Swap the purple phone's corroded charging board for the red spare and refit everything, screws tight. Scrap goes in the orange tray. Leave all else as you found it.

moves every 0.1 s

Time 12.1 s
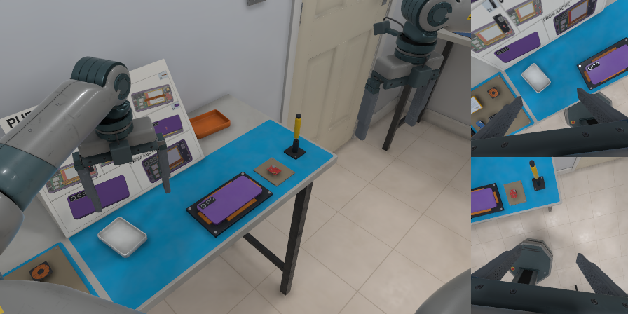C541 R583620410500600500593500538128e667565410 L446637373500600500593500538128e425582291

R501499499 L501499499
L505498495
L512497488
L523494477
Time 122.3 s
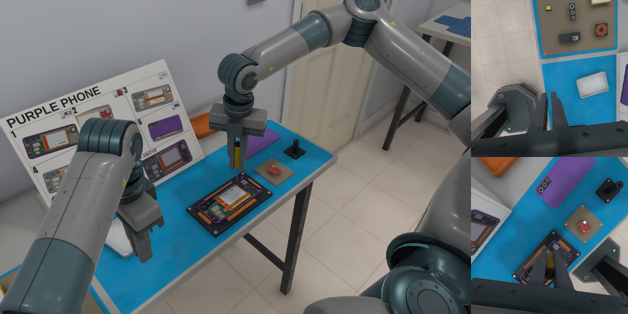C541 R500657418500600501599500487014e572576461 L455645345500600500430500571009e453600263

R501505500499428500500
R501505500499428499500
R501505500500428500500
R501505500500428500500
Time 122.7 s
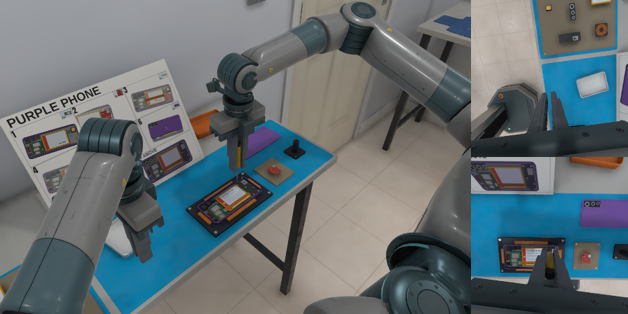C541 R500657418500600500574500567014e572582463 L455645345500600500430500571009e453600263

R502505500500428500500e497518504
R502505500500432500500e497516503
R502505500500452500500
hold
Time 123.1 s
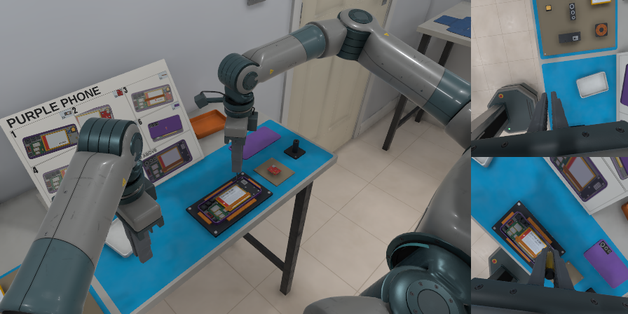C541 R500657418499600500506500600014e572586464 L455645345500600500430500571009e453600263

hold
hold
hold
R502500500
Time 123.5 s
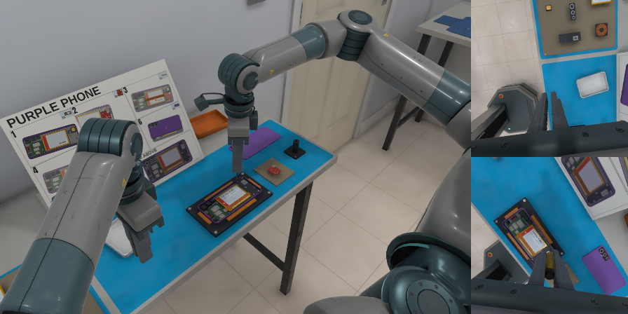C541 R500657418499600500500500600014e572587464 L455645345500600500430500571009e453600263

R502495500499503499500
R502494500499522499500
R502494500500544500500
R502496500500560500500e501486496
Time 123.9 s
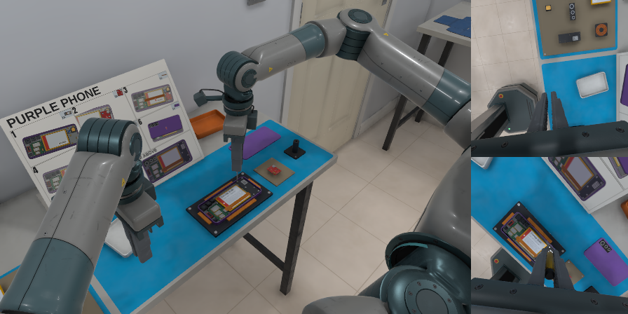C541 R500656418500600500522500597014e572585463 L455645345500600500430500571009e453600263

R503497499500566500500
R503497499500568500500
R504498498500568500500
R504499498500568500500e502485495
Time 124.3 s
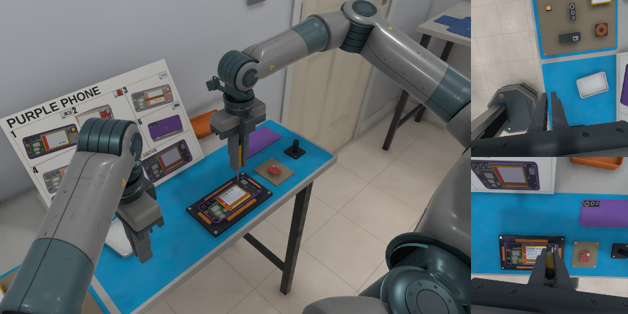C541 R500655417500600500586500551014e573580462 L455645345500600500430500571009e453600263

R504499498500568501500e503483495
R505498498500568500500e502483494
R505498497500568500500e502482493
R505498497499568500500
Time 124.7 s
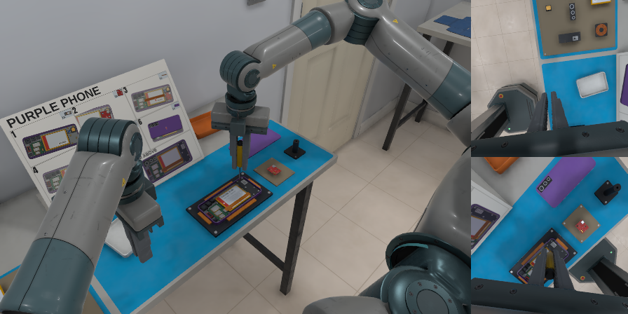C541 R501655417500600500596500472014e574573460 L455645345500600500430500571009e453600263

R505499497500568500500
R505499497500568501500
R506499496500568500500e501479488
R506499496500568500500e501477486
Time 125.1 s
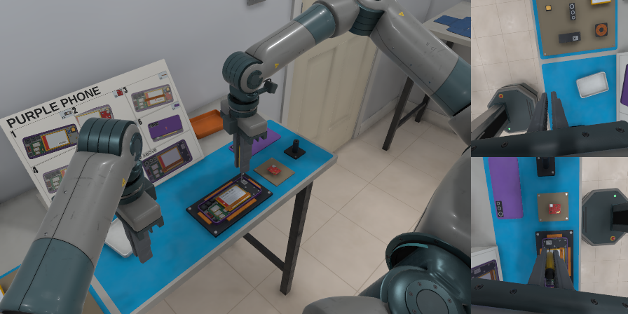C541 R503655415500600500544500410014e575566457 L455645345500600500430500571009e453600263

R505499496500568500500e500476484
R505499496500568500500
R505499497500568500500
R505500497500569500500
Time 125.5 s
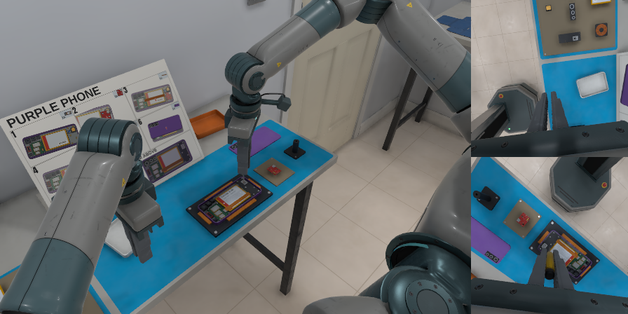C541 R504655414500600500464500407014e575558451 L455645345500600500430500571009e453600263

R504500497500568500500e498476476
R503500497500568500500
R503499498500568500500
R503500498500568500500
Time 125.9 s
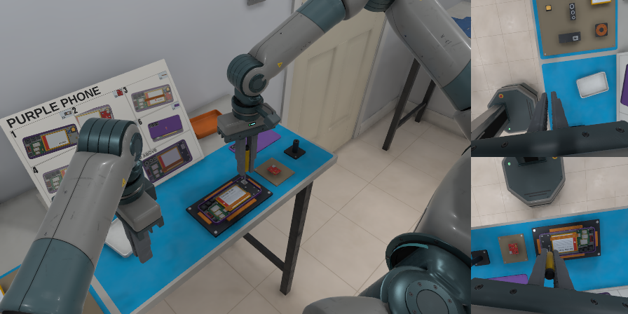C541 R505655413500600500407500464014e575549443 L455645345500600500430500571009e453600263

R503500499500568500500
R503500499500568500500
R502500500500564500500
R502500500500545500500
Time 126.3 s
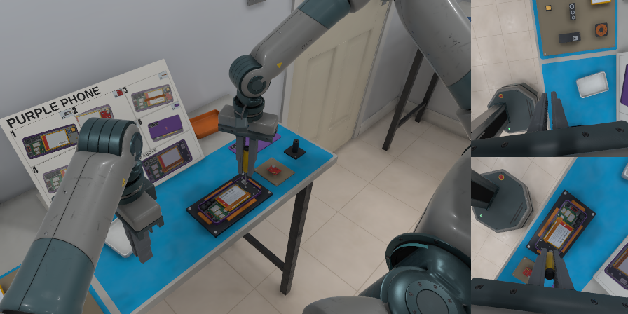C541 R505656413500600500410500543014e574541432 L455645345500600500430500571009e453600263

R501499500500523500500
hold
R501499501500502500500
hold
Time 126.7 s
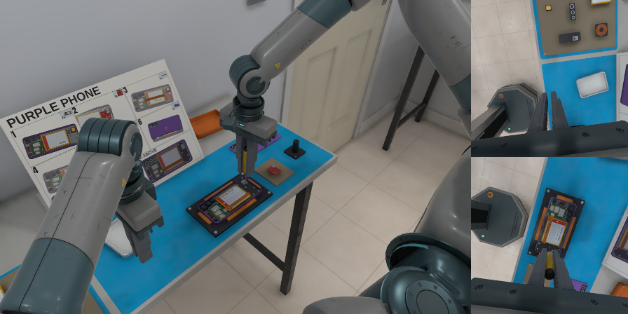C541 R505656413500600500420500561014e574539429 L455645345500600500430500571009e453600263

R502499500
hold
R502501500
R502504500
R502508500
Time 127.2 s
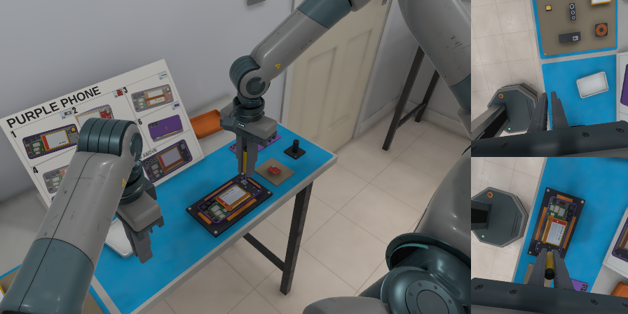C541 R505656413500600500421500561014e574539429 L455645345500600500430500571009e453600263

R501509500500496500500
R501507500500475500500
R501507500500451500500
R501507500500434500500
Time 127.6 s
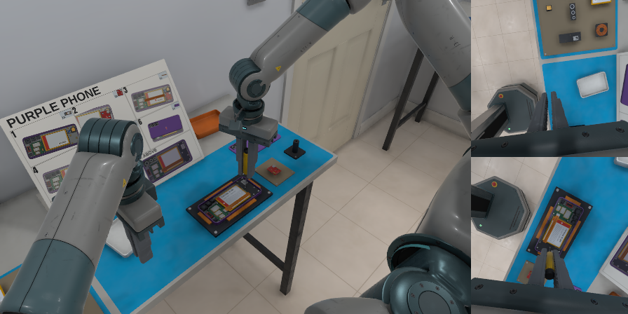C541 R505657413500600501408500540014e573542432 L455645344500600500430500571009e453600263

R501507500499428500500
R501507500499426500500
R501507500499425500500
R501507500499425500500e499532531
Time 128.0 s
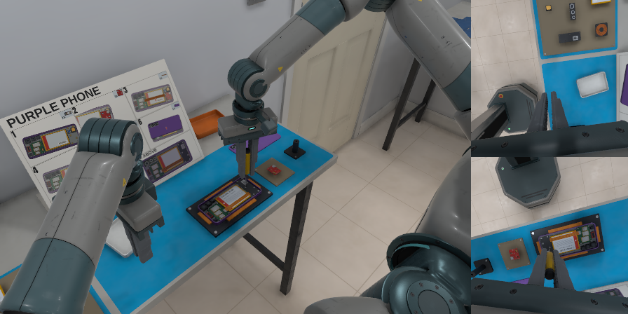C541 R505657413500600501411501455014e574550444 L455645345500600500430500571009e453600263

R501507500498425500500e499532528
R501507500498425500500
R501507499499425500500
R501507499499425500500
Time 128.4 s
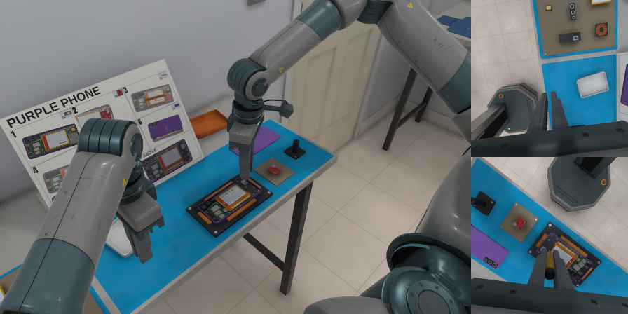C541 R505657413500600501480501402014e574559452 L455645345500600500430500571009e453600263

R501507499499426500500e497531519
R502507499498426500500e497530517
R502507499498425500500e498529516
R502507499499425500500e497529514
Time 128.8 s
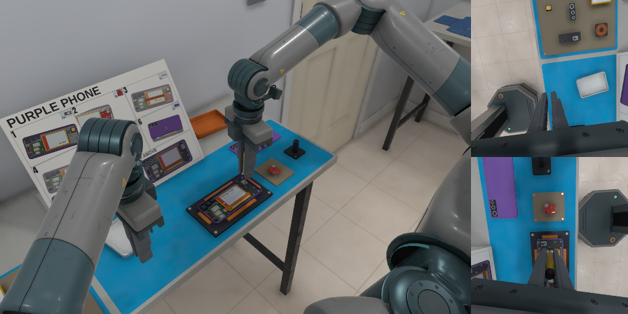C541 R505657413500600501564501423014e574568457 L455645345500600500430500571009e453600263

R502508499499425499500e496529512
R502508499499427499500e496528511
R502508500499428499500e496527510
R502508500499428499500e497526509
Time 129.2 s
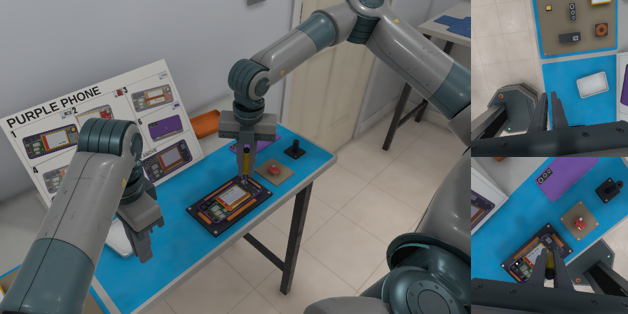C541 R505657413499600501600501500014e574575461 L455645345500600500430500571009e453600263

R502508500499428499500e497525508
R502508500500429499500e496524506
R502508500500429499500e496521505
R502508500500429500500
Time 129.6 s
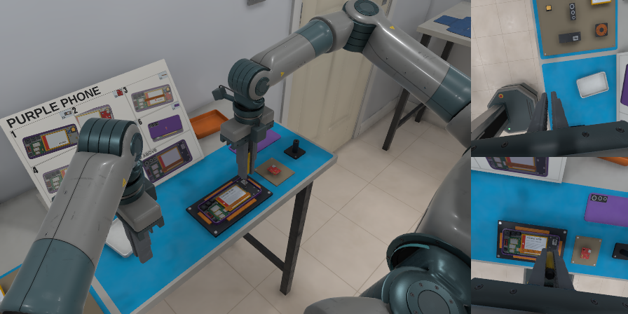C541 R505657413500600500565500576014e573581463 L455645345500600500430500571009e453600263

R502508500500429500500
R502508500500444500500
R502508500500467499500
hold
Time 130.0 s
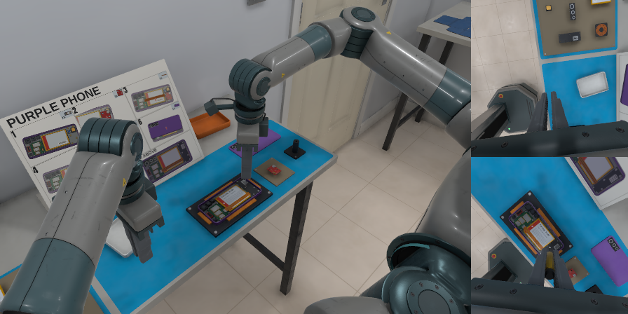C541 R505657413499600500503500600014e573585464 L455645345500600500430500571009e453600263

hold
R502508500499499500500
hold
hold
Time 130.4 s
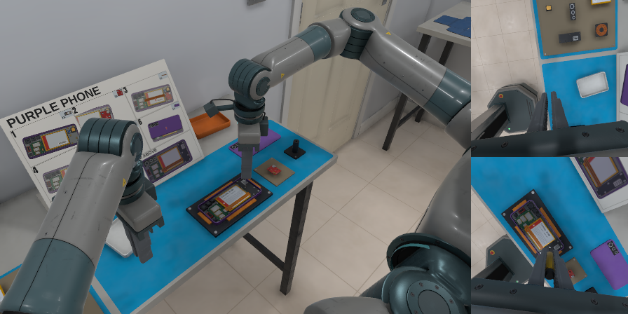C541 R505657413499600500500500600014e573586465 L455645345500600500430500571009e453600263

R501504500
R501498500500501499500
R501496500500516499500
R502495500500539500500e501489497
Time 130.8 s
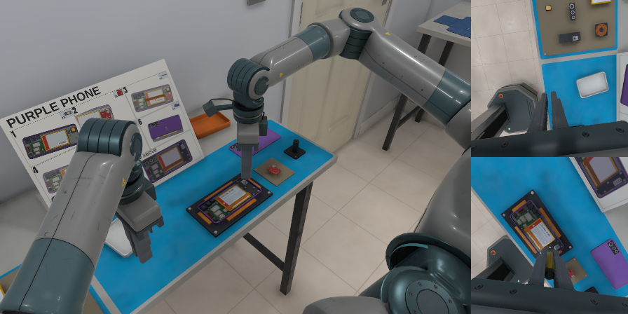C541 R505657413500600500504500600014e573586464 L455646345500600500430500571009e453600263

R502496500500558501500e502486497
R502498500500567501500e502484496
R501499500500569500500
R501499500499570500500
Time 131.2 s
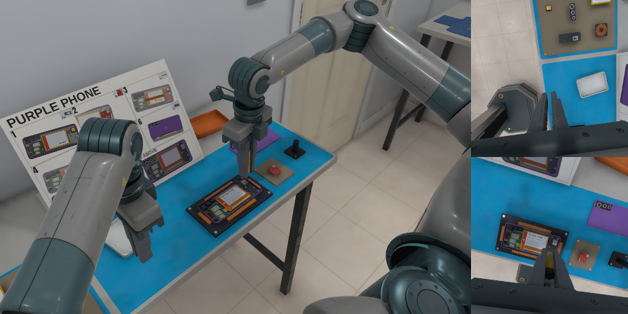C541 R505656413500600500571500571014e574580463 L455645345500600500430500571009e453600263

R501499500499570500500e501484494
R502499500500571500500
R502499500500572500500
R502499500500573500500e501480490
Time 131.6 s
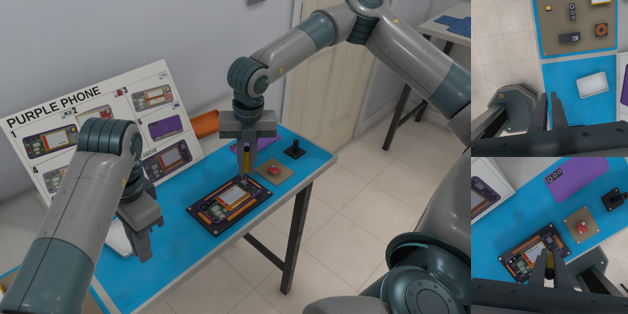C541 R505656413500600500600500492014e574574461 L455645345500600500430500571009e453600263

R501499500500574501500
R501499500500574500500
R501499500500574500500
R502499500500574500500e499478486
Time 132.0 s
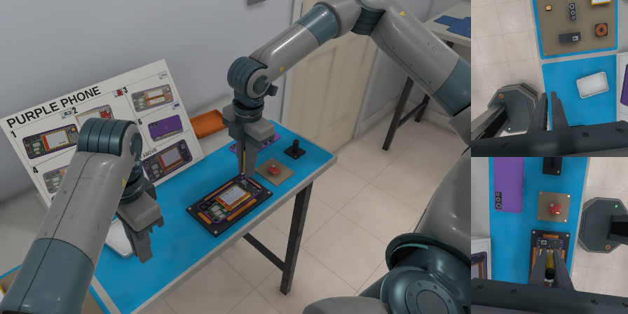C541 R505656413500600500556500417014e575566457 L455645345500600500430500571009e453600263

R501499500500573501500
R502499500500573500500
R502499500500573500500e499476479
R501499500500574500500
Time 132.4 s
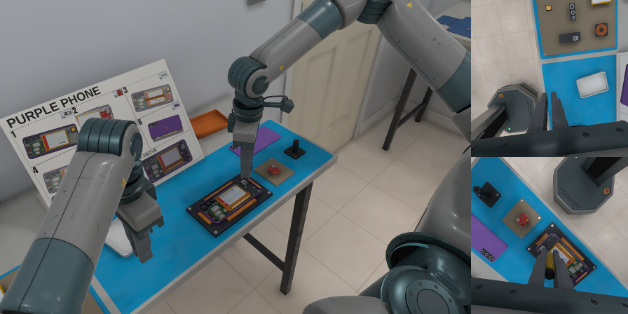C541 R505656413500600499471499404014e575558451 L455645345500600500430500571009e453600263

R501499500500574500500
R501499500500574500500
R502499500500573500500
R502499500500573500500e495474466
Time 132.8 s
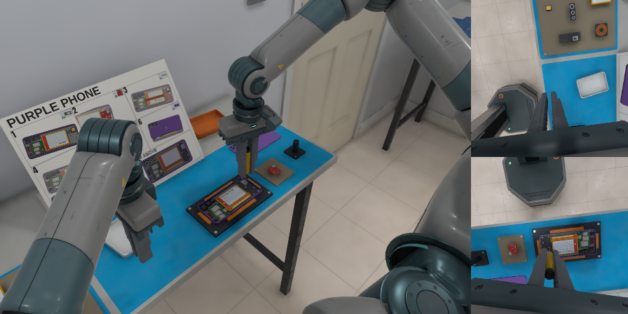C541 R505656413500600499407500463014e575548442 L455645345500600500430500571009e453600263

R502499500500573500500
R501499501501574500500
R501500501501564500500
R501504501500541500500
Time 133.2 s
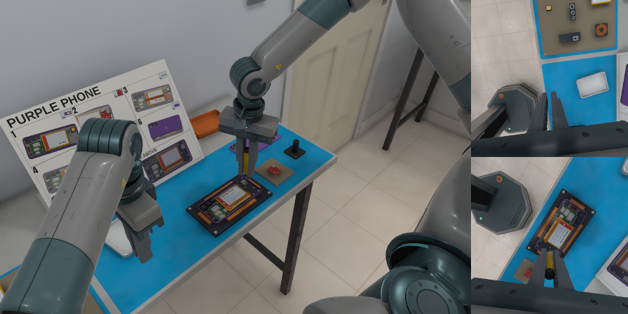C541 R505657413500600500412500547014e573539429 L455645345500600500430500571009e453600263

R501507500500510500500
R502506500500473500500
R502505500500446500500
R502505500500430500500
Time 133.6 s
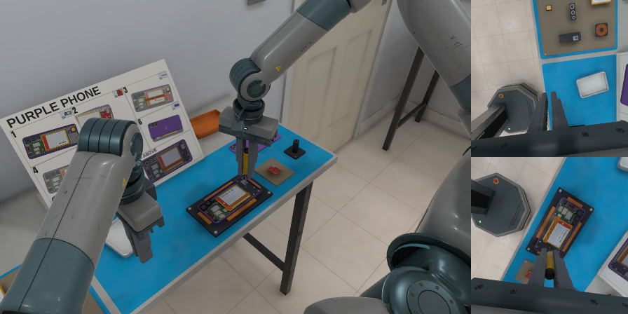C541 R505657413499600501406499534014e573540430 L455645345500600500430500571009e453600263

R501505500499426499500
R501505500499425499500
R501505500499425500500
R502505500499425500500
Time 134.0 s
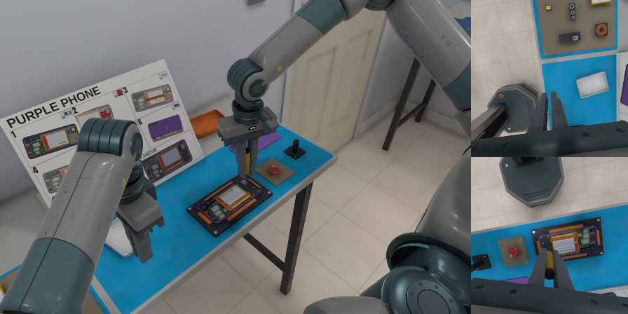C541 R505657413500600501414501449014e574550443 L455645345500600500430500571009e453600263

R502505500499425500500
R501505500499425500500e499533527
R501505500498424500500e499532524
R501505500498424500500
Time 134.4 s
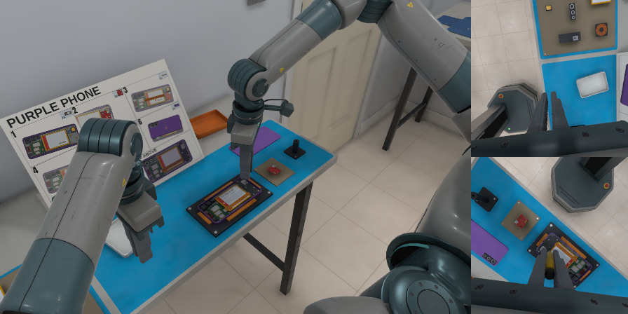C541 R505657413500600501486501401014e574559452 L455645345500600500430500571009e453600263

R501505500499425500500
R501505500499425500500
R501505500499425500500e497529516
R502505500499425500500e497528514
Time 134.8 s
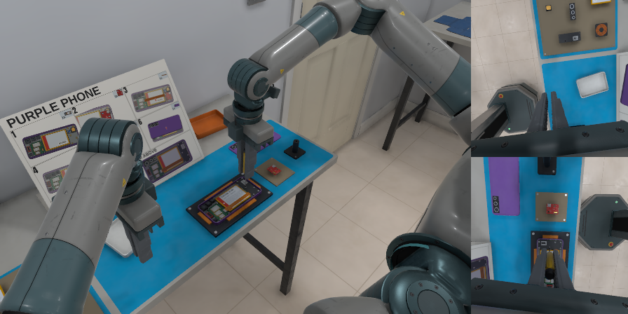C541 R505657413500600501569501427014e574568457 L455645345500600500430500571009e453600263

R502505500499425500500e497526512
R502505499499426500500e497527511
R501505500499427499500e497526510
R501505500499428499500e496525508
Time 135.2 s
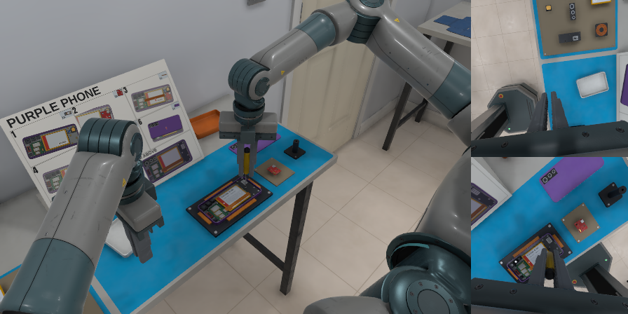C541 R505657413500600501600500507014e574574461 L455645345500600500430500571009e453600263

R502505500499428499500e497524508
R502505500499428500500e497523507
R502505499499428500500e498522507
R502506500499429500500
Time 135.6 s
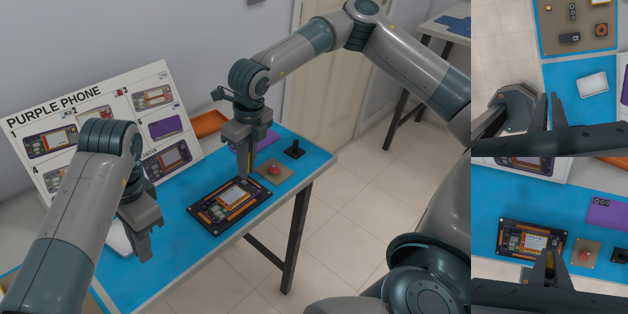C541 R505657413500600500560500580014e573580463 L455645345500600500430500571009e453600263

R502506500500431500500
R502506500500450500500
R502506500500473500500
R501506500499490499500
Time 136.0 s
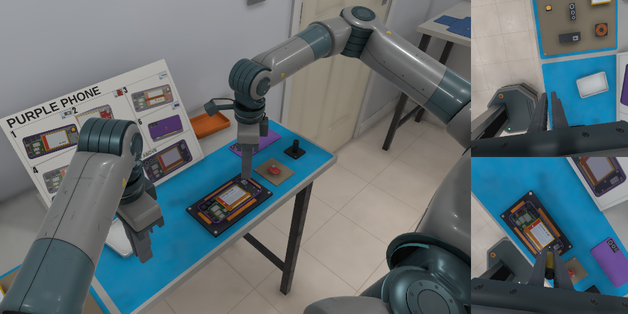C541 R505657413499600501502499600014e573585464 L455645345500600500430500571009e453600263

hold
hold
hold
R502501500500500500500
R502496500500505500500
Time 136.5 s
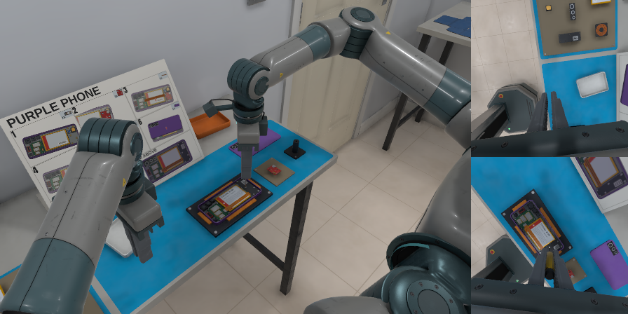C541 R505657413500600500499500600014e573585464 L455645345500600500430500571009e453600263

R502496500499525500500
R502496500499547501500e502489498
R502497501500563501500e502484496
R501498500500568500500
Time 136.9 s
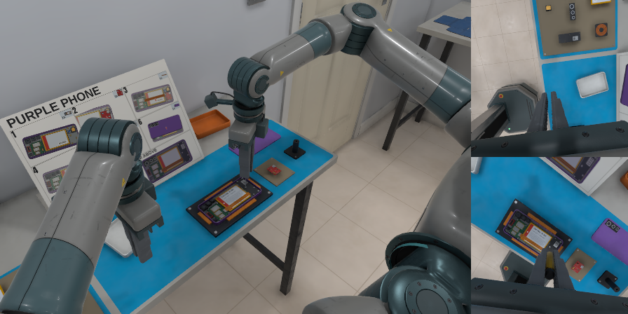C541 R505656413500600500543500590014e573582463 L455645345500600500430500571009e453600263

R501499500500570500500
R501499500500570500500e501484494
R502499500500571500500
R502499500500572501500
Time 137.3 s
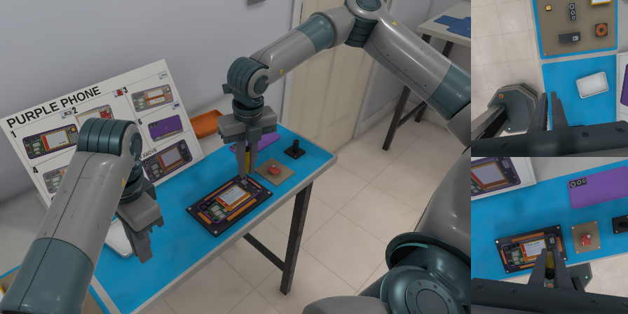C541 R505656413500600500596500527014e574576461 L455645345500600500430500571009e453600263

R501499500500573501500e501481491
R501499500500573501500
R501499500499573500500
R502499500499573500500e500479488
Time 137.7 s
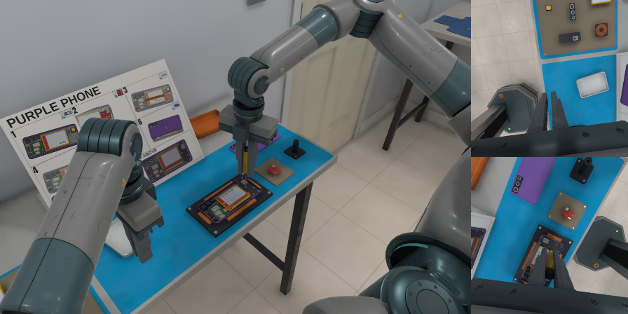C541 R505656412500600500582500443014e575569458 L455645345500600500430500571009e453600263

R501499501500574500500
R501499500500574500500
R501499500500574500500e499476482
R502499500500573500500
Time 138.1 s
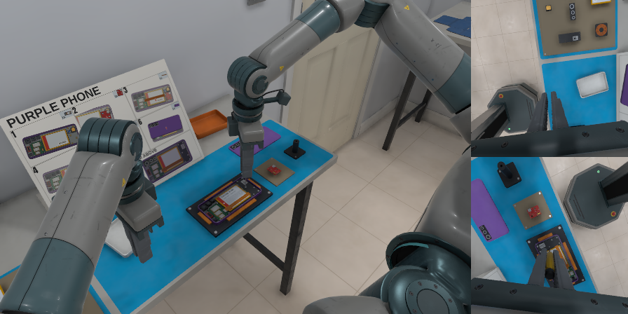C541 R505656413500600499506499400014e575560453 L455645345500600500430500571009e453600263

R502499500500573500500
R502499500500573500500
R502499500500574500500
R501499500500574500500e497474469
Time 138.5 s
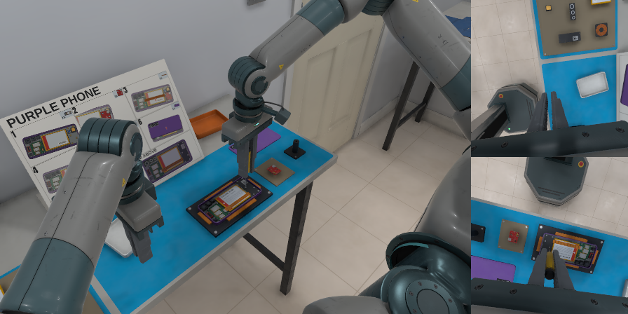C541 R505656413500600499426499432014e575551446 L455645345500600500430500571009e453600263

R501499500500574500500
R501498500501573500500
R502498500500573500500
R502499500500573500500
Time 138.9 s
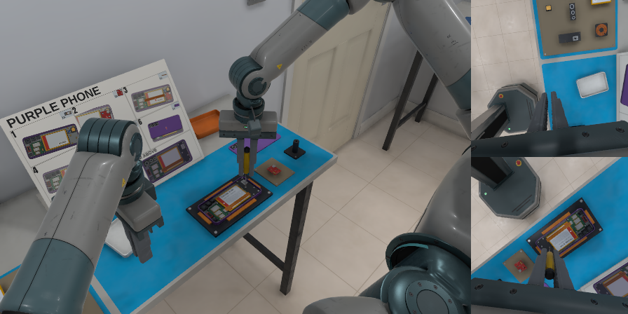C541 R505656412500600500401500515014e574542433 L455645345500600500430500571009e453600263

R501502501500556500500
R501506501
R501506500500493500500
R502505500500460500500e499522533
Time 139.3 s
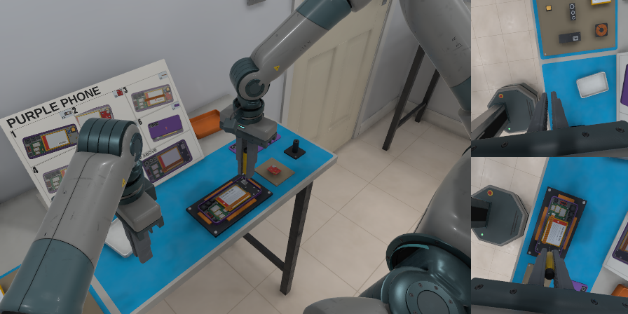C541 R505657413500600500418500557014e573538426 L455645344500600500430500571009e453600263

R502505500500438500500e501531546
R502505501499428500500
R501505501498426499500
R501505500499425500500
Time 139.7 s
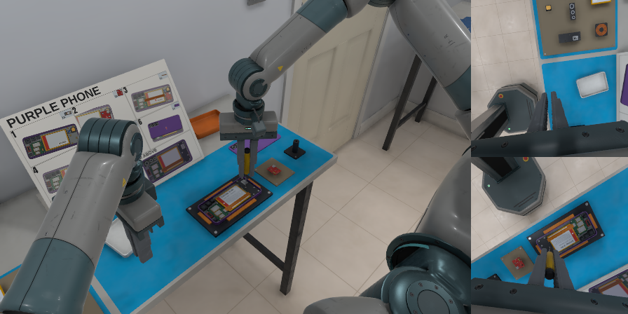C541 R505657413500600500402500482014e574547440 L455645345500600500430500571009e453600263

R501505500499425500500
R501505500499424501500
R501505500499425500500e499531526
R501505500499425500500e498530522
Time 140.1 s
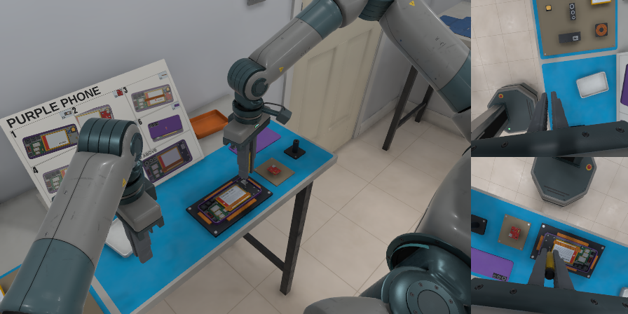C541 R505657413500600501452501412014e574557450 L455645345500600500430500571009e453600263

R501505500499425500500e498530520
R501505500499424500500e498531520
R502505500499424500500e498530518
R502505500499425500500e498530517
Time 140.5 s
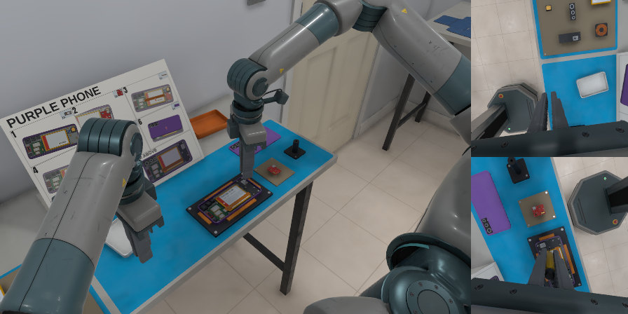C541 R505657413500600501539501408014e574565456 L455645345500600500430500571009e453600263

R502505500499425500500e498529515
R501505500499425500500e497528513
R501505500499425500500e497528512
R501505500499427500500e497526510
